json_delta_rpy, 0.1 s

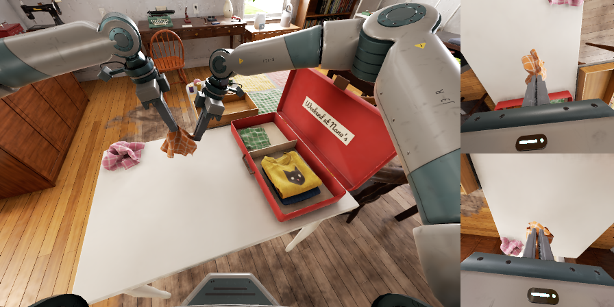R 593 119 165, -12 41 -90, -96 -28 0, 7. L 573 186 226, 5 -17 -99, 96 28 0, 3. Base. Head 0 48. Camera 135 1 586, 67 0 -75, 0 -100 0

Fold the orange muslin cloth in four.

{"right": {"position": {"x": -0.2, "y": 0.5, "z": -0.1}, "grip": 0.03}, "left": {"grip": 0.00}}
